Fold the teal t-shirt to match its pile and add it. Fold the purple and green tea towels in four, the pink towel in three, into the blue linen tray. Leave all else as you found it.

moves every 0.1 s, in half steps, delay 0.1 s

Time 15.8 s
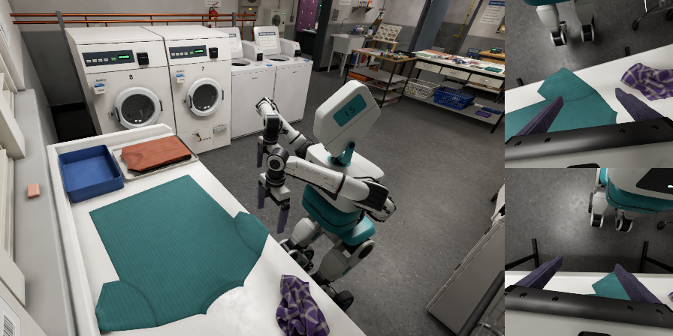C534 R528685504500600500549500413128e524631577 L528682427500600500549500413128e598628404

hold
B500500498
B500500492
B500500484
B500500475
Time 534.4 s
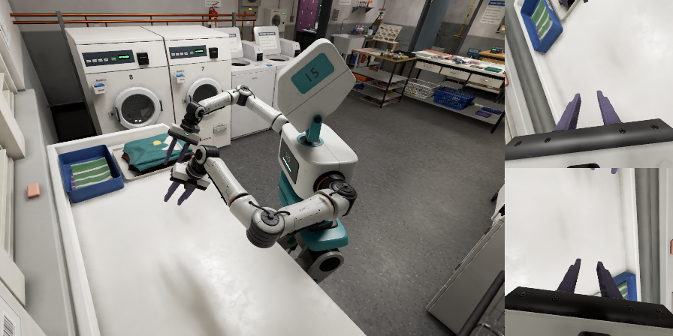C534 R419671494460584464417450476039e495616576 L435671437447584510583550523040e516631372

R498500498 L500500498500498500500 B505500478
B504500484
L502500498 B503500489
R500500498 L500500498
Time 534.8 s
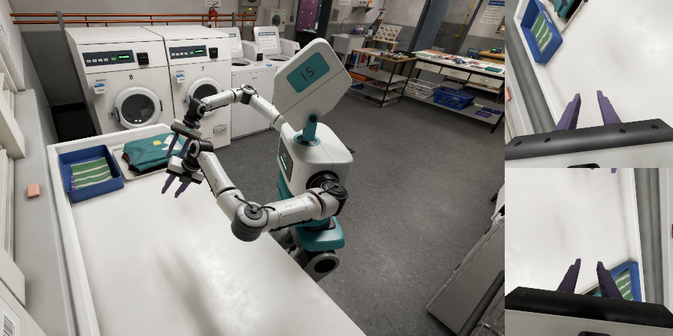C534 R418671504457584466415450482039e499616581 L431671446448584513585550518040e506631376

hold
hold
hold
hold
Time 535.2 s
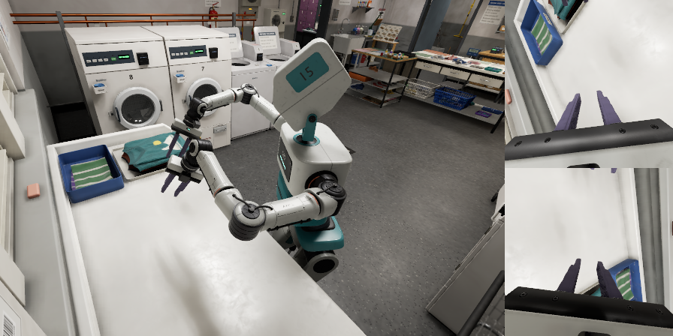C534 R418671505457584467415450483039e500616581 L430671447448584514585550517040e505631376

L508500483502492498500
L517502462503484496503
L526502441505476495500
L532504428507468493500
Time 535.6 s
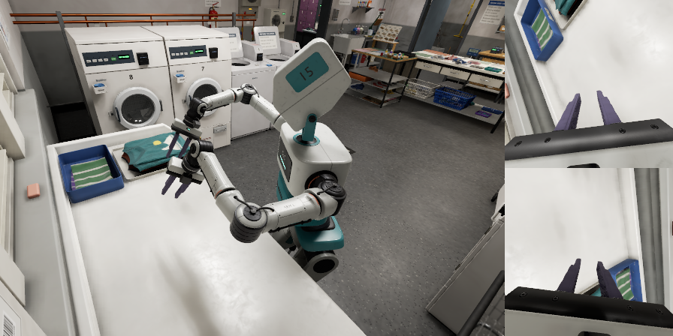C534 R418671505457584467415450483039e500616581 L432671443448585512584549523040e507631374

L535504422509464491500
L535506422507464491500
L535506422507464491500
L533506426507464491503
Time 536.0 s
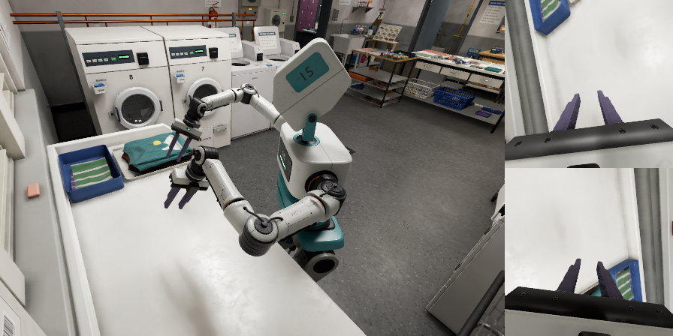C534 R418671505457584467415450483039e500616581 L439672427451587504578542546043e514632364

L530506427507464491500
L530506427507464491500
L528506429507464491500
L527508433507464491500
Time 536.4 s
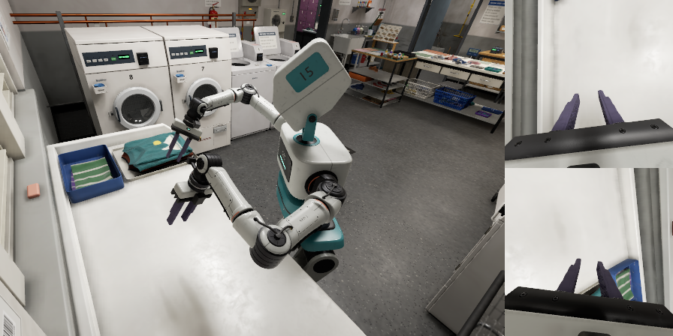C534 R418671505457584467415450483039e500616581 L446673410456590497564534568046e521633356

L525508435507464491500
L523508437507466491504
L522508441507466491500
L520508444507464491500
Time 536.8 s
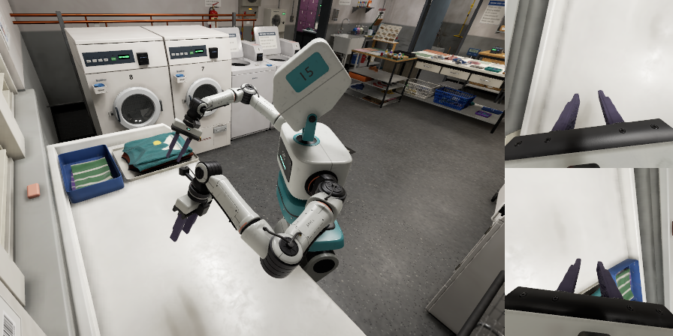C534 R418671505457584467415450483039e500616581 L452675396463593492546526585046e528634351

L518508446507464493500e522494487
L517510448506464497500e524498485
L517508450508464499500
L517510450508464499500
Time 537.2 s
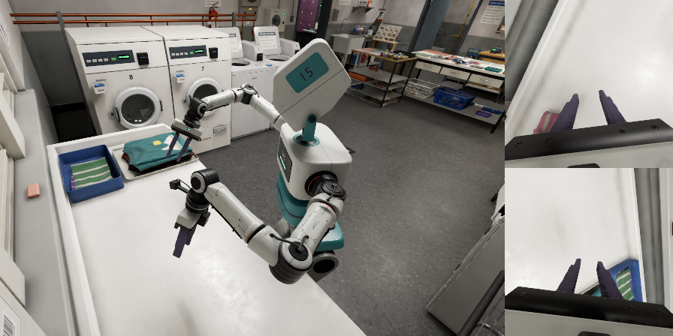C534 R418671505457584467415450483039e500616581 L456677384471595488522519596050e533634348

L515512450508464501500
L513512451508464501500
L513510451508464501500
L513510451508462499500
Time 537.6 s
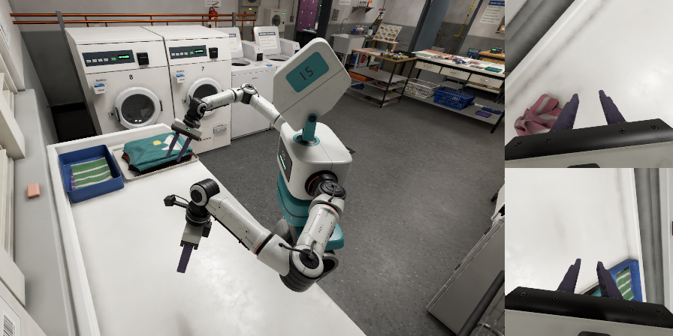C534 R418671505457584467415450483039e500616581 L459679375473596487498513599050e539636345

L513512453506462499500
L511514453506464501500
L511514453508464501500
L508514455508464501500
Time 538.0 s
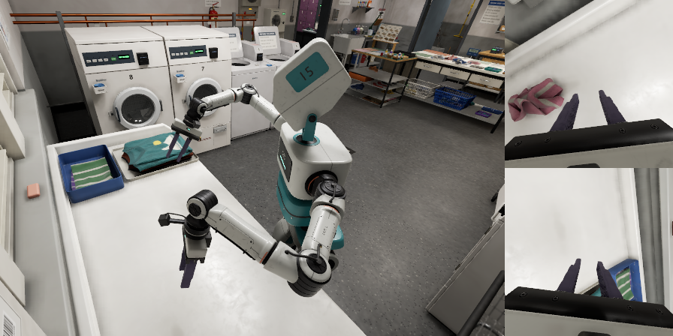C534 R418671505457584467415450483039e500616581 L462682363478596486467506594050e543638343

L508514457508464501500
L508514457508464501500
L506516458508464501500
L506516460508464501500
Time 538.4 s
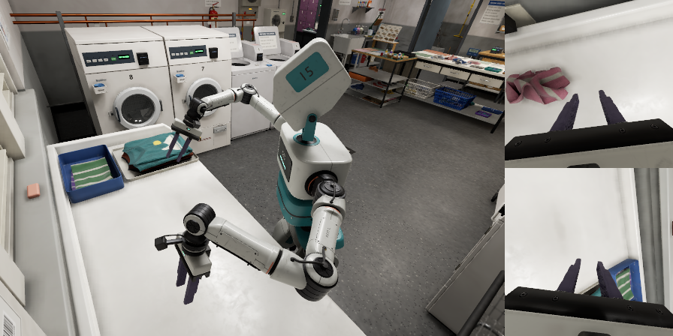C534 R418671505457584467415450483039e500616581 L464685353481597486443500582050e547639341

L506516460506464499500
L503516462506464499500
L501518464508464501500
L501518466508464501500
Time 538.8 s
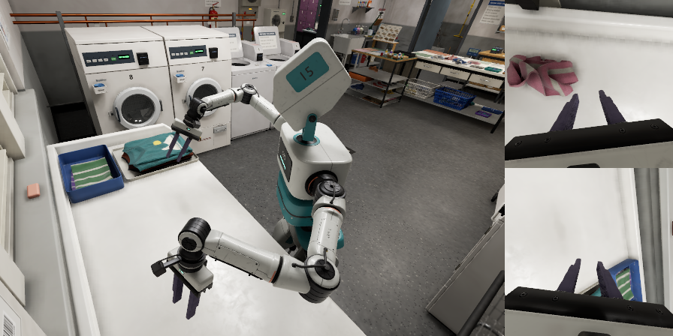C534 R418671505457584467415450483039e500616581 L465688346484598487425497566050e547640341

L500518468508464501500
L498518469508464501500
L496520469506464501500
L496518473506464501500e494498501
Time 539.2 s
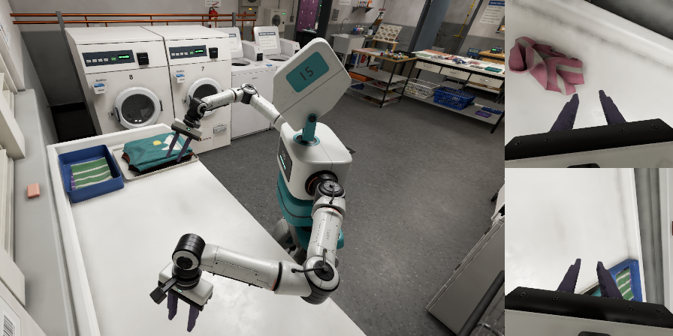C534 R418671505457584467415450483039e500616581 L465693337487599490408492539050e547641341

L497516479506472501500
L496510487504480501500
L499506494502490500500
hold
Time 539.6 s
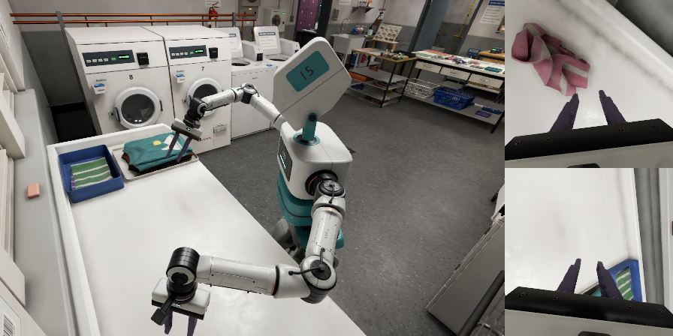C534 R418671505457584467415450483039e500616581 L464696333489599492402491518050e546641342

hold
L500500500500500500500
L498500500500498500500
L498502498500492500500
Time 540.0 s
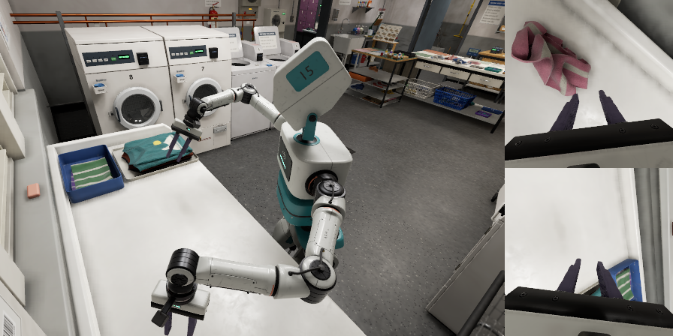C534 R418671505457584467415450483039e500616581 L464696332489599492402490516050e546641342

L501502494502486500500
L501504492502478498500
L501506490504470499500
L501510490504466499500
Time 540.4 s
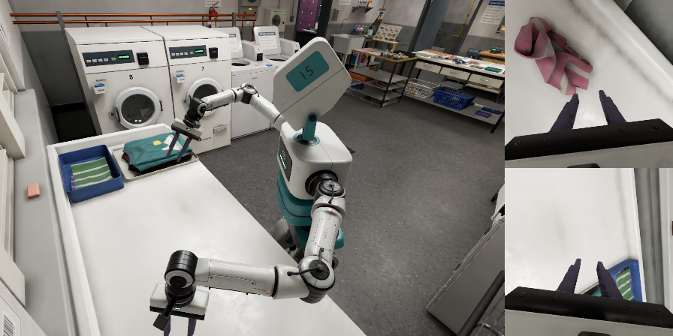C534 R418671505457584467415450483039e500616581 L464697331490599492401490506050e545642342

L501512490504466501500
L501514492504466501500
L501516492504466499497
L499518494504468499500
